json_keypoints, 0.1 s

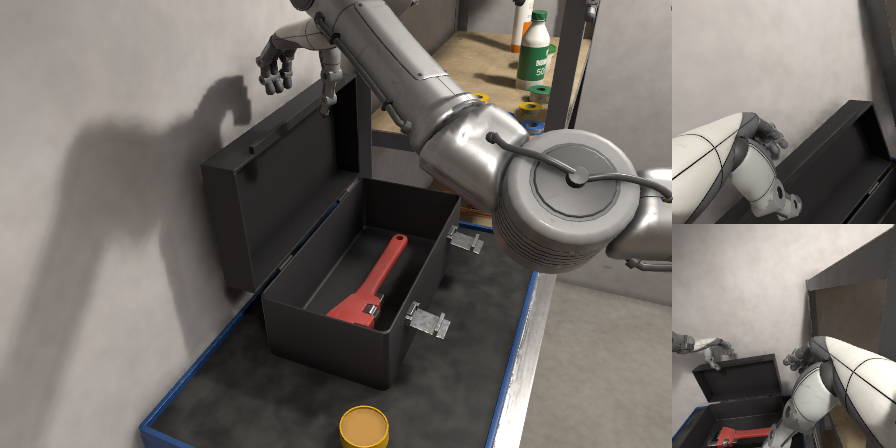R 546 -196 1423, 33 66 -68, 94 -31 15, 104, tips 9 -10 133, 25 112 135, 7 113 135, -11 113 131. L 851 86 1333, 22 -13 -97, -94 25 -25, 70, tips 12 -8 134, 25 -95 135, 7 -95 135, -11 -95 131. Camera 457 781 1624, 38 -74 -55, -90 -42 -5
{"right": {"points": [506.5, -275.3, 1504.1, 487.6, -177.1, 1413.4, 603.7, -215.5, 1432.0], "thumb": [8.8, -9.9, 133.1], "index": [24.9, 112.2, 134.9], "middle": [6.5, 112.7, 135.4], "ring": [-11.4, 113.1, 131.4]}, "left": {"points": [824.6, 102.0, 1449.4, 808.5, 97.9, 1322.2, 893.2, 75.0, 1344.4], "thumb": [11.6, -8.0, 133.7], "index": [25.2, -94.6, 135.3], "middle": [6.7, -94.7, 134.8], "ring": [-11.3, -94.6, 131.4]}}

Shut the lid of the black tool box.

{"right": {"points": [506.6, -275.1, 1504.2, 487.9, -177.0, 1413.4, 603.9, -215.4, 1432.1]}, "left": {"points": [829.6, 103.0, 1433.2, 822.5, 96.1, 1308.3, 890.2, 77.9, 1326.4], "thumb": [13.6, -18.0, 134.2], "index": [25.2, -85.1, 135.3], "middle": [6.7, -84.6, 135.4], "ring": [-11.3, -84.5, 131.4]}}
